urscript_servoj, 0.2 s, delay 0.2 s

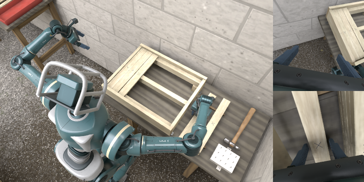R joints 89 58 -105 74 -86 74 17, 517 -421 36, 1 0 -100, -2 -100 0, 59. L joints 84 92 -56 113 -76 80 -5, 420 390 302, 51 -28 -81, -49 -87 -1, 110. Torso joints 256. Base. Camera -117 -489 1287, 38 34 -86, 60 -79 -5
servoj([1.5535, 1.0055, -1.8378, 1.2890, -1.4990, 1.2924, 0.2993]) # right
rq_move(118) # right
servoj([1.4578, 1.5992, -0.9805, 1.9694, -1.3179, 1.3894, -0.0956]) # left
rq_move(0) # left
set_torso([0.256])
set_base([0.000, 0.000, 0.0000])

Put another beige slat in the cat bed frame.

servoj([1.5556, 1.0093, -1.8372, 1.2961, -1.5038, 1.2908, 0.3036]) # right
rq_move(216) # right
